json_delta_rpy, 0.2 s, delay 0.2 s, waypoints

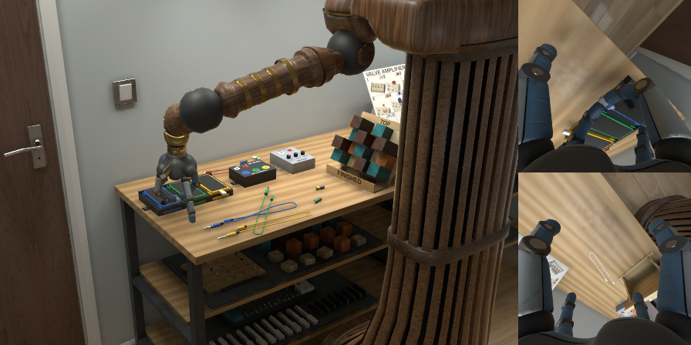R 410 -495 284, 0 0 -100, 0 100 0, 195, tips 0 -110 179, 109 0 179, 0 109 179, -109 0 179. L 520 568 57, 13 -1 -99, 6 100 0, 9, tips 0 13 162, 115 0 177, -1 -15 162, -129 0 171. Base. Camera -1158 1356 938, 77 -51 -39, -55 -83 -1

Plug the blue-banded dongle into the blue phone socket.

{"right": {"position": {"x": 1.1, "y": -1.0, "z": -1.1}, "index": {"index_x": -0.1, "index_y": 0.0, "index_z": 0.0}, "middle": {"middle_x": 0.0, "middle_y": -0.1, "middle_z": 0.0}, "ring": {"ring_x": 0.1, "ring_y": 0.0, "ring_z": 0.0}}, "left": {"position": {"x": -6.9, "y": 6.4, "z": -19.4}, "rotation": {"roll": -0.1, "pitch": 0.2, "yaw": 3.4}, "grip": 0.00, "thumb": {"thumb_x": 0.0, "thumb_y": -16.6, "thumb_z": -14.5}, "index": {"index_x": -0.2, "index_y": 0.0, "index_z": 0.1}, "middle": {"middle_x": 2.3, "middle_y": 25.9, "middle_z": -22.6}, "ring": {"ring_x": -0.5, "ring_y": 0.0, "ring_z": -0.1}}, "base": {"forward": -0.1, "left": 0.1, "turn_left": 0.0}}
